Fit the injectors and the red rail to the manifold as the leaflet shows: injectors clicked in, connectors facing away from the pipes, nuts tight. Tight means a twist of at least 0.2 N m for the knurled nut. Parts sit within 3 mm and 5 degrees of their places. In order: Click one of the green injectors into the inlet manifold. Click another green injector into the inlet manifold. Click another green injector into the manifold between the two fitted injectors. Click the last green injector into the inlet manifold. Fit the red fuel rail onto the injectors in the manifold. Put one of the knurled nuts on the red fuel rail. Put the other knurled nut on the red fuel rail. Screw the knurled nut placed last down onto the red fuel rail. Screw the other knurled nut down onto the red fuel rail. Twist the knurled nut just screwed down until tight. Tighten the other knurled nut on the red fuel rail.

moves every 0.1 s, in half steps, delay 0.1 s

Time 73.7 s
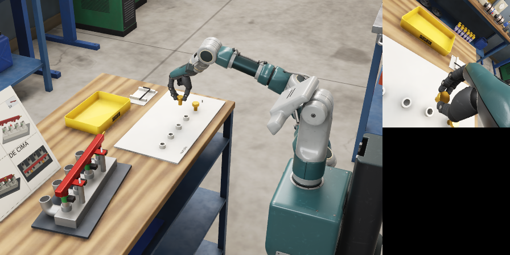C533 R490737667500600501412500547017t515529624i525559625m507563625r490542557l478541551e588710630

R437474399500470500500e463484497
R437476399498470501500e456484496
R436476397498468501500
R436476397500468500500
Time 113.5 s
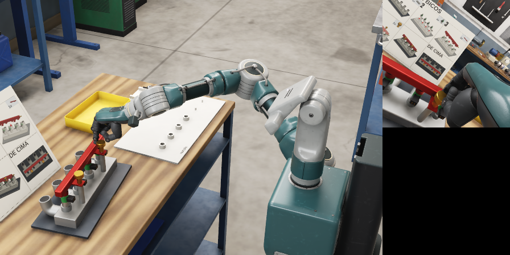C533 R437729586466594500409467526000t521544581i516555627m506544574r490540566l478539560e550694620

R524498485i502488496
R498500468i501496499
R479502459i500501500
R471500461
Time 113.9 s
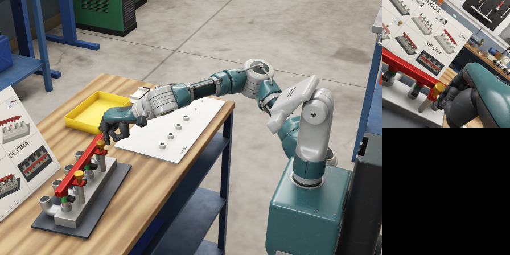C533 R440729582466594500409467526000t521543581i519540622m506544574r490540566l478539560e550694619

R463498469i499505502
R461498483i499507503
R478498510i499506502
R503498525e515500508
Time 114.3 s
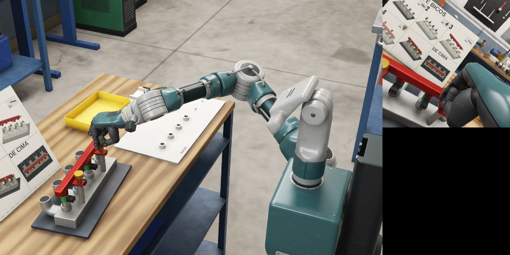C533 R433729578466594500409467526000t521543581i518545624m506544574r490540566l478539560e543693616

R523496536
R531498538i499502501
R541498541
R547498531i500494499
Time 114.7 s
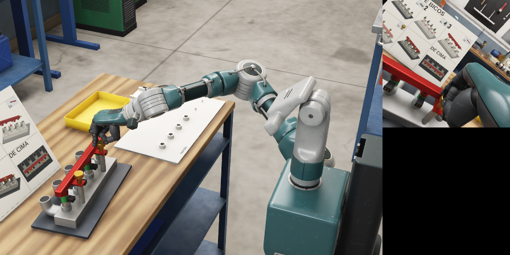C533 R436729584466594501409467526000t521544581i515559627m506544574r490540566l478539560e549694619

R533498496i502488497
R503498468i501494498
R477502456i500498499
R470502459e464490480
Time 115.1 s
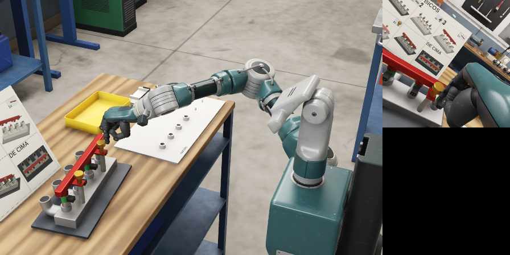C533 R440728584465594501410466527000t521544581i518543623m506544574r490540566l478539560e551694620

R461502465i499508503
R463502482i498511505
R480502509i498510504
R504498527i499502501
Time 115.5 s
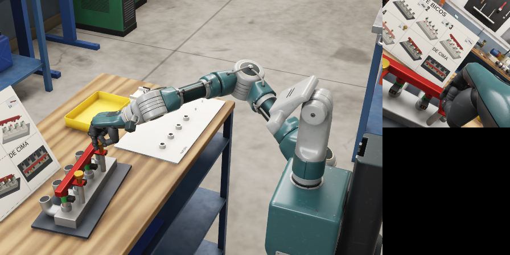C533 R433729578466594500409467526000t521544581i517549625m506544574r490540566l478539560e543693616

R523494536
R531496534i500497499
R540498530i501492498
R542498514i502488497
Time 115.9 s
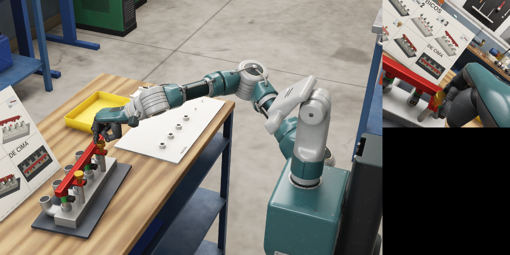C533 R436729585466594500409467526000t521544581i516557627m506544574r490540566l478539560e548694619

R524498485i502489497e512494503
R498498468i500497499
R479500459i500501500
R470500459i499503501
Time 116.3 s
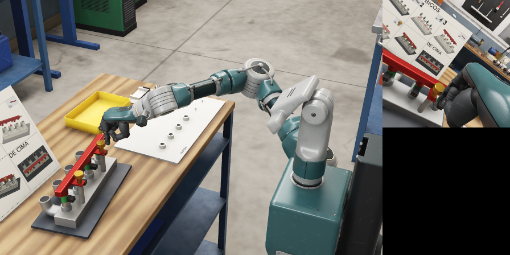C533 R440728582466594500409467526000t521543581i519540622m506544574r490540566l478539560e550693619

R462500467i498509503
R462500485i498511504
R478500510
R504498527i500503501
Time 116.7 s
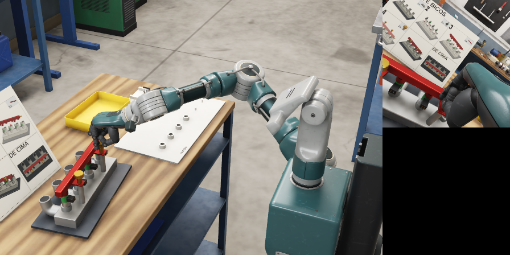C533 R432729578466594500409467526000t521544581i517548624m506544574r490540566l478539560e543693616

R528496546i500501500
R540498558e553506528
R538500548i500495499e543504522
R523498516i500494498
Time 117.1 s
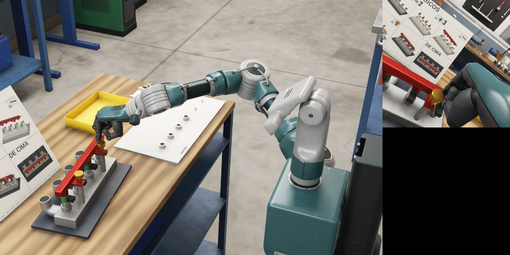C533 R438728589465594500409467526000t521544581i517547624m506544574r490540566l478539560e552694621

Ri500501500
hold
Ri500502501
Ri500502501
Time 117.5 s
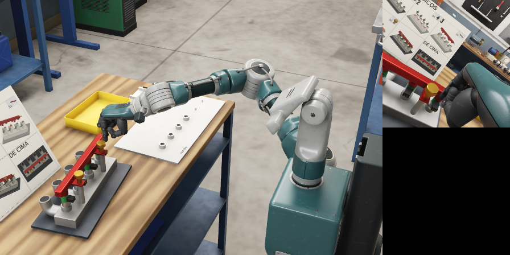C533 R438728588466594500409467526000t521544581i518546624m506544574r490540566l478539560e552694621

R506498493
R513498485
R512498474
R503500468
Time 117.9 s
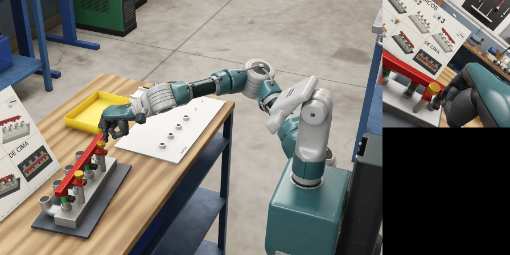C533 R440729587466594500409467526000t521544581i518548625m506544574r490540566l478539560e552694621

R488500461
R476500454
R465500450i499503501
R456500454
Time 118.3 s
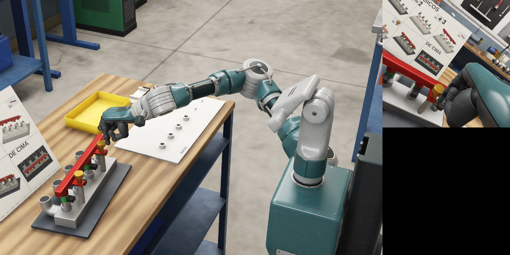C533 R438728580466594500409467526000t521543581i519538621m506544574r490540566l478539560e547693618

R465502492500500500500
R492502521i499504501e506500504
R517496536i500501500
R528494536i500499500
